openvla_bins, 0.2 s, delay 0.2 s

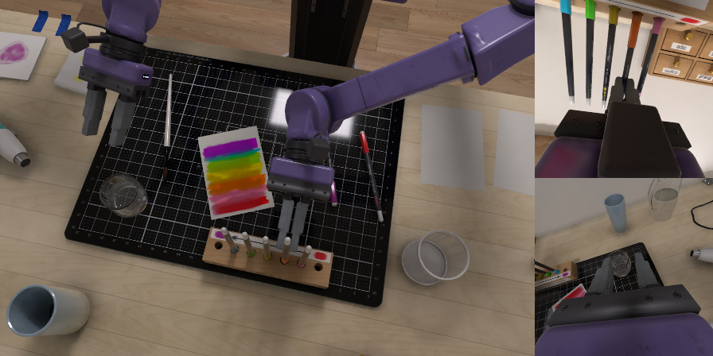R -265 -74 634, -31 92 24, -93 -35 15, 39. L 31 98 592, -21 97 -14, 98 20 -9, 8. Base. Camera 1499, -2 -34 -94

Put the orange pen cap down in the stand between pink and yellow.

128 128 128 128 128 128 107 128 129 132 128 128 128 0 128 128 128
